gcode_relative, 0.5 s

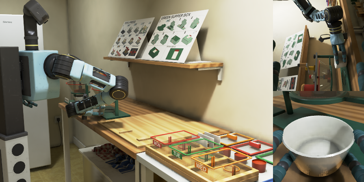R 418 -24 55, 94 28 -19, 29 -96 0, 89, tips 19 -52 132, 19 52 132, -19 45 131, -19 -45 131. L 164 236 155, 21 -98 3, 3 -3 -100, 112, tips 19 66 131, 19 -66 131, -19 -66 131, -19 66 131. Base. Camera -716 -1352 448, 74 65 -16, 66 -75 -1

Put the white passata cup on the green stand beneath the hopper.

T1 G91 G1 X55.0 Y15.0 Z0.8 A0.0 B0.0 C0.0 S73.7
